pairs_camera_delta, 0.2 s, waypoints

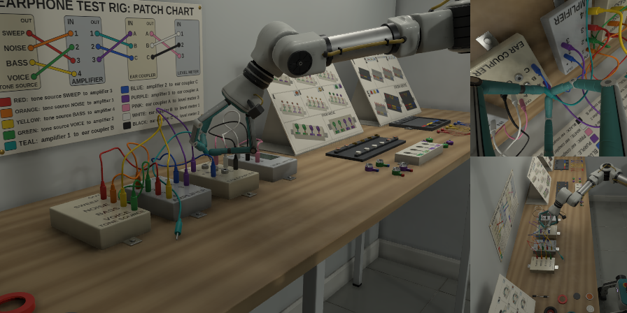R -80 4 1005, -58 76 29, -80 -60 -2, 12, tips 0 -16 165, 9 5 166, -9 5 166. Base. Camera 318, 0 -97 -25

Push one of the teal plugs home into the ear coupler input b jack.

position x=-6 y=+19 z=-1 rotation rx=+0.1 ry=+0.0 rz=+0.2 grip=-12 thumb thumb_x=+0 thumb_y=+9 thumb_z=-5 index index_x=-14 index_y=-7 index_z=-9 middle middle_x=+14 middle_y=-6 middle_z=-8 | base forward=+0 left=+0 turn_left=+0.0
